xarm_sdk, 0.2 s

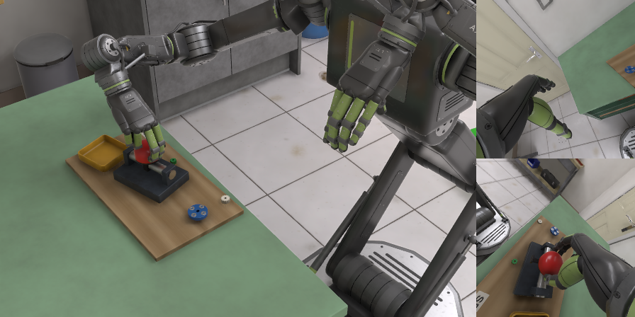R 499 -280 924, 0 0 -100, 2 100 0, 50, tips 17 14 124, 24 80 125, 5 78 125, -10 40 60, -21 39 54. L 378 189 1184, 0 0 -100, -100 0 0, 96, tips 15 12 123, 21 -106 124, 4 -106 125, -13 -107 122, -28 -104 102. Base. Camera 1082 761 1847, -48 -60 -63, -76 65 -3
right.set_servo_cartesian([498.9, -279.7, 923.9, 179.9, 0.1, 179.0])
right.set_gripper_position(444)
right.move_thumb(16.9, 13.8, 124.4)
right.move_index(23.6, 79.7, 125.1)
right.move_middle(5.4, 78.3, 125.0)
right.move_ring(-9.8, 40.0, 59.8)
right.move_little(-21.1, 39.4, 54.2)
left.set_servo_cartesian([378.3, 189.0, 1183.9, -179.9, -0.1, -90.0])
left.set_gripper_position(850)
left.move_thumb(15.0, 12.0, 123.1)
left.move_index(21.1, -105.7, 124.2)
left.move_middle(4.0, -106.2, 125.3)
left.move_ring(-12.5, -106.9, 121.5)
left.move_little(-28.1, -104.4, 102.2)
base.move(0.0, 0.0, 0.0)

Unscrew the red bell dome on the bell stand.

right.set_servo_cartesian([497.7, -279.6, 922.8, 179.9, 0.0, 185.5])
right.set_gripper_position(312)
right.move_thumb(16.0, 40.2, 119.4)
right.move_index(22.6, 66.7, 123.1)
right.move_middle(5.8, 64.8, 121.8)
right.move_ring(-9.8, 41.0, 56.8)
right.move_little(-21.2, 40.4, 52.2)
left.set_servo_cartesian([378.3, 188.9, 1184.0, -179.9, -0.1, -90.0])
base.move(0.1, -0.1, 0.0)
